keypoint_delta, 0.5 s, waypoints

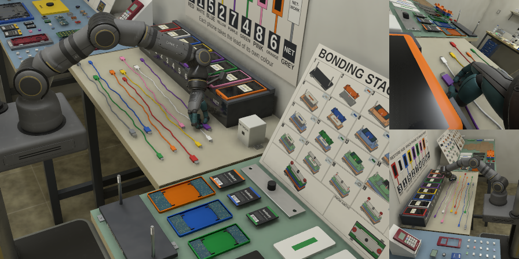R 43 804 1284, 34 92 -17, -54 4 -84, 2, tips 15 29 91, 15 52 92, 5 36 62. Base. Camera 802, 1 54 84, 100 -2 0

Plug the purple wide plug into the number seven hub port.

R498489504496500499500500507t503518488i504481488m500500496 B500500500
